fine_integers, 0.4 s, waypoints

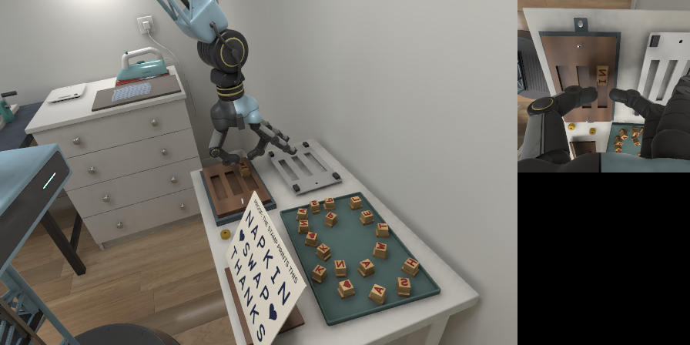R 558 294 72, 2 3 -100, 98 18 2, 18, tips 0 -22 158, 30 123 158, 0 19 160, -30 121 160. Base. Camera 583 -400 502, 1 82 -57, 99 -9 -12
55781,29374,7171,-20033,-24091,-602,1800,0,-2199,15785,3034,12344,15820,0,1931,16048,-3034,12132,16001,0,0,0

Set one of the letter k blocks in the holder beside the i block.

60989,17779,7367,-25093,-18923,-293,1785,0,-2179,15780,3034,12529,15633,0,1993,16046,-3034,12541,15602,-9,1,-2
